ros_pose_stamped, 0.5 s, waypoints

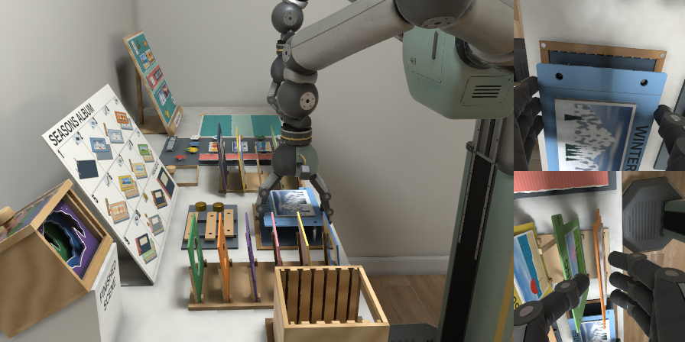R 428 -87 171, -7 1 -100, -100 5 7, 20, tips 0 -19 144, 23 18 147, 0 18 146, -23 18 146. L 470 235 47, 0 1 -100, 100 -4 0, 115, tips 0 67 146, 23 -66 147, 0 -66 147, -23 -66 147. Base. Camera 628 1124 471, -9 -93 -35, -100 9 1
right_pose: {position: {x: 0.4281, y: -0.0871, z: 0.1706}, orientation: {x: 0.689, y: -0.724, z: -0.029, w: 0.020}}
right_gripper: {position: 0.0198}
right_thumb: {thumb_x: 0.0000, thumb_y: -0.0194, thumb_z: 0.1444}
right_index: {index_x: 0.0230, index_y: 0.0180, index_z: 0.1467}
right_middle: {middle_x: 0.0000, middle_y: 0.0180, middle_z: 0.1461}
right_ring: {ring_x: -0.0230, ring_y: 0.0181, ring_z: 0.1463}
left_pose: {position: {x: 0.4695, y: 0.2355, z: 0.0474}, orientation: {x: -0.720, y: -0.694, z: -0.003, w: 0.003}}
left_gripper: {position: 0.1154}
left_thumb: {thumb_x: 0.0000, thumb_y: 0.0669, thumb_z: 0.1459}
left_index: {index_x: 0.0230, index_y: -0.0661, index_z: 0.1470}
left_middle: {middle_x: 0.0000, middle_y: -0.0662, middle_z: 0.1469}
left_ring: {ring_x: -0.0230, ring_y: -0.0661, ring_z: 0.1469}
base: {forward: 0.0000, left: 0.0000, turn_left: 0.000}

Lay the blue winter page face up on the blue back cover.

right_thumb: {thumb_x: 0.0000, thumb_y: -0.0199, thumb_z: 0.1444}
right_index: {index_x: 0.0230, index_y: 0.0174, index_z: 0.1466}
right_middle: {middle_x: 0.0000, middle_y: 0.0179, middle_z: 0.1461}
right_ring: {ring_x: -0.0230, ring_y: 0.0183, ring_z: 0.1462}
left_pose: {position: {x: 0.4694, y: 0.2353, z: 0.0376}, orientation: {x: -0.721, y: -0.693, z: -0.003, w: 0.002}}
left_gripper: {position: 0.1008}
left_thumb: {thumb_x: 0.0000, thumb_y: 0.0553, thumb_z: 0.1485}
left_index: {index_x: 0.0230, index_y: -0.0599, index_z: 0.1484}
left_middle: {middle_x: 0.0000, middle_y: -0.0593, middle_z: 0.1484}
left_ring: {ring_x: -0.0230, ring_y: -0.0594, ring_z: 0.1484}
